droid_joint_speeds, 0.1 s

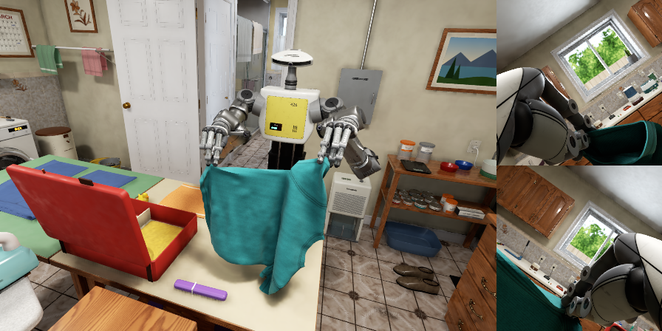R joints 56 15 -23 86 -5 -55 38, 868 -76 1204, 71 11 -69, 68 11 72, 0, tips 18 47 135, 27 54 136, 7 53 135, -11 46 60. L joints 55 35 -18 92 18 -53 31, 863 235 1258, 71 -12 -69, -68 12 -72, 0, tips 19 -53 132, 29 -59 137, 5 -42 130, -11 -51 131. Torso joints 752. Base. Camera 1495 225 1497, -88 -27 -40, -31 95 4

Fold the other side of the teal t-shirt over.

[-0.31, -0.02, -0.07, 0.44, -0.02, -0.32, -0.03, 1.00, 0.000, 0.000, 0.000, 0.000, 0.000, 0.000, 0.000, 0.000, 0.000, 0.000, 0.000, 0.000, -0.29, 0.09, 0.00, 0.48, 0.03, -0.31, 0.06, 1.00, 0.000, 0.000, 0.000, 0.000, 0.000, 0.000, 0.000, 0.000, 0.000, 0.000, 0.000, 0.000, -0.001, 0.000, 0.000, 0.00]
